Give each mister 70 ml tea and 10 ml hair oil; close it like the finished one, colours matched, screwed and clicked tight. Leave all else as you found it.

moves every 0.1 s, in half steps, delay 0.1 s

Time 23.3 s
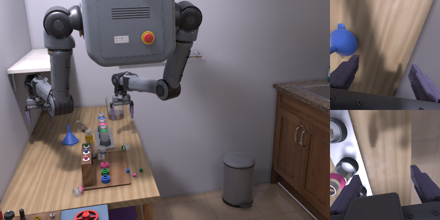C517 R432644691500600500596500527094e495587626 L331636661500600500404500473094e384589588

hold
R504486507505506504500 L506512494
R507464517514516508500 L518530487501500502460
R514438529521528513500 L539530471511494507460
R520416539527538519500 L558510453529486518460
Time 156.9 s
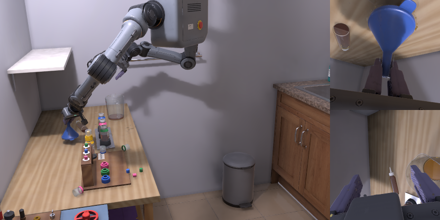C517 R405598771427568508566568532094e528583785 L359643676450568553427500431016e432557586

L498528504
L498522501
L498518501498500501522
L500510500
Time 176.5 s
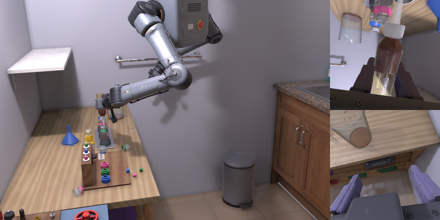C517 R458628795436576490484500599094e572548813 L408618671455535582411493454038e507567597

hold
hold
hold
hold
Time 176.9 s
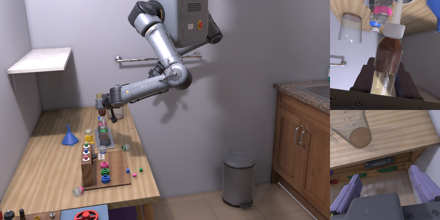C517 R458628795436576490484500599094e572548813 L408618671455535582411493454038e507567597

hold
hold
L500500500500500500508
hold
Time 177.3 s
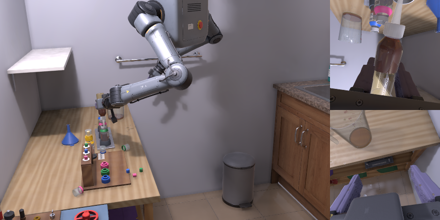C517 R458628795436576490484500599094e572548813 L408618671455535582411493454038e507567597

hold
hold
hold
L500498500500500500508
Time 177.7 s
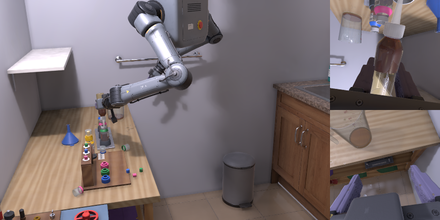C517 R458628795436576490484500599094e572548813 L408618671455535582411494454039e507567597

L500498500500500500508
hold
hold
L500500500500500500508
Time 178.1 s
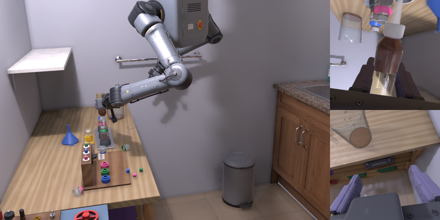C517 R458628795436576490484500599094e572548813 L408618671455535582411494454039e507567597

hold
hold
hold
hold
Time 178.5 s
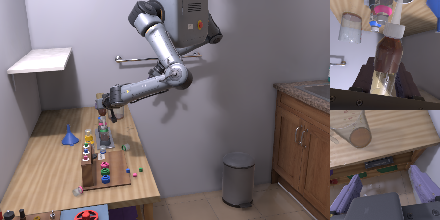C517 R458628795436576490484500599094e572548813 L408618671455535582411494454040e507567597

hold
hold
L500500500500500500490
hold
